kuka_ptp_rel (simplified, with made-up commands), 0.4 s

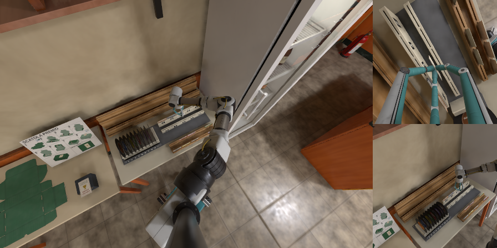R joints 43 68 -65 96 71 -78 -74, 471 -500 135, -7 -4 -100, -19 98 -2, 0, tips 0 -5 198, 6 4 199, -5 2 198. Torso joints 530. Base. Head -49 64. Camera 15 -58 1269, 29 -32 -90, -75 -66 0

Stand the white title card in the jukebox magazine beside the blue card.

PTP_REL {A1 -0.41, A2 -0.90, A3 -0.09, A4 -1.92, A5 -0.33, A6 0.83, A7 -0.97}
